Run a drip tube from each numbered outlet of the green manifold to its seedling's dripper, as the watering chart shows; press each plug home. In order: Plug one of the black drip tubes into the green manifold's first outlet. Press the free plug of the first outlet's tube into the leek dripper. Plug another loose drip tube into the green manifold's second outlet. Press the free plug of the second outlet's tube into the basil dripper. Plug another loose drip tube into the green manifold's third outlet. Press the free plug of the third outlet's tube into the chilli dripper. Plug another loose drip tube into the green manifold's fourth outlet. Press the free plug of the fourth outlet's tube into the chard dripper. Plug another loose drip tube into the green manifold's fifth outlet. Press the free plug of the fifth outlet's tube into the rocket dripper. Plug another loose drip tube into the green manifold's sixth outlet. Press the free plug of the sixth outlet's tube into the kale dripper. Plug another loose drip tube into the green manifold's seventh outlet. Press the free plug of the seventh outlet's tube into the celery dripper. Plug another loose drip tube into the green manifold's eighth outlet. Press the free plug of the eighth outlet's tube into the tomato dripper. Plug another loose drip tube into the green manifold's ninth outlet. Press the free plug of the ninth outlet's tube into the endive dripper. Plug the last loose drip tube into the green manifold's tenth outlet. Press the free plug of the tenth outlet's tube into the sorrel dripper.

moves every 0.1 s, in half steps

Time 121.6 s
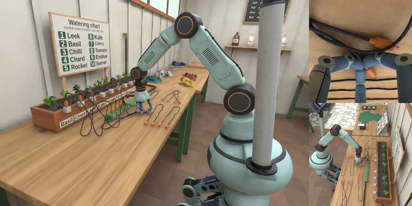C520 R491601484513599504564488576001t500499631i511507631m491505630e538479449

hold
hold
hold
hold
hold
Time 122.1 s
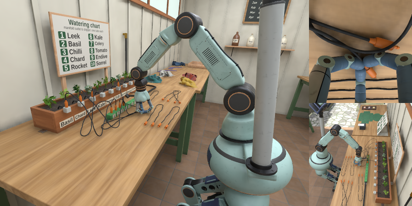C520 R491601484513599504564488576001t500499631i511507631m491505630e538479449

hold
hold
hold
hold
hold
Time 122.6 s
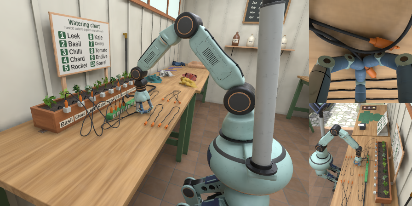C520 R491601484513599504564488576001t500499631i511507631m491505630e538479449

hold
hold
hold
hold
hold
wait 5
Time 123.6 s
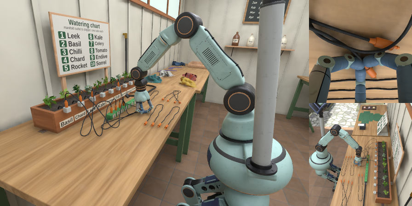C520 R491601484513599504564488576001t500499631i511507631m491505630e538479449

hold
hold
hold
hold
Rt500499498i496497497m502499498
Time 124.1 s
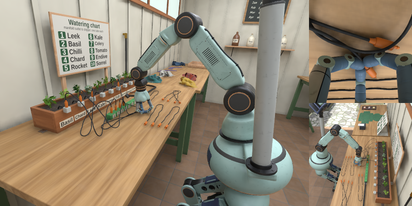C520 R491601484513599504564488576001t500499631i511507631m491505630e538479449

Rt500487501i503501500m495503501
Rt500481501i508504501m491506502
Rt500482502i507506502m491506503
Rt500484502i506504501
Rt500487503
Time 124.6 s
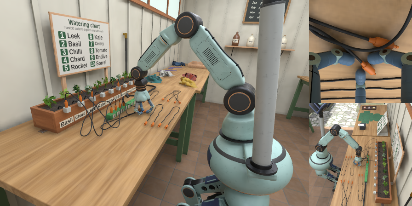C520 R491601484513599504564488576027t500479631i519511633m481511633e538479449

hold
Rt500493503i500500501
Ri499500500
Rt500495504
Rt500497502i499499499m501500499
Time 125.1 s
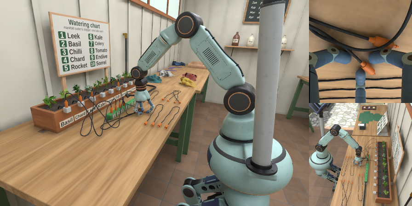C520 R491600485513599504564488576031t500475631i520512633m481511633e538479449

R500502500t500502501i496498498m504498498
R500494500t500505499i494496496m506496496
R500482502t500506499i494496497m506496497
R500474502t500501501i503502502m497502502
R500474502i505503503
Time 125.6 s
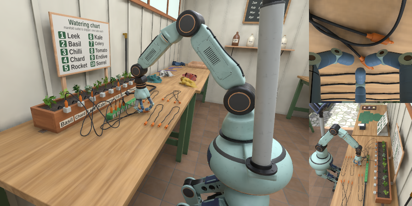C520 R491596485513599504564488576022t500479631i516509631m484509631e540478448

R500474502
R500474502
R500484502
hold
hold
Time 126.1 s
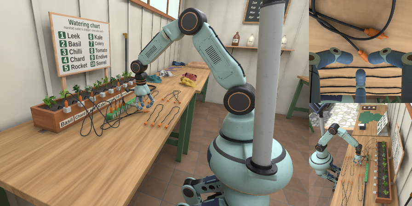C520 R490592485513599504564488576028t500478632i519511632m481511633e541476447

R504516501498492500500
R510534502494486499500
R509542504493484496500
R507538504495484497500
R504524501496490499500
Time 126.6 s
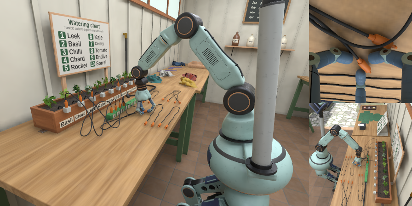C520 R492600486515599502554491584028t500478631i519511632m481511633e538480450

hold
hold
R502504499t500499502
Rt500498502
Rt500501502i499499501m502498500
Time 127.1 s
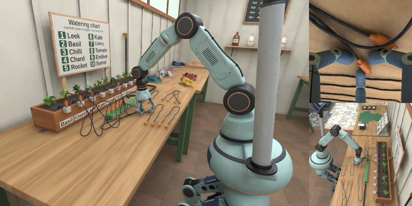C520 R492600486514599501554491584028t500479632i519511632m481511633e538480450

Rt500504501i496497501m504497500
Rm504497500
Rt500503501i496497500m505497500
Rt500503501i496497500m505497500
Rt500503501i496498500m505498500
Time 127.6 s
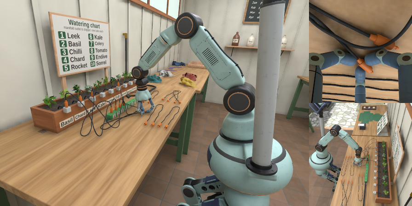C520 R492600486514599501554491584015t500484632i514508633m487507633e538480450

Ri500501500m500500499
Rt500499500i498499499m503499498
Rt500503498i493496496m508496495
Rt500506496i488493493m513494492
Rt500508495i486492491m514493490
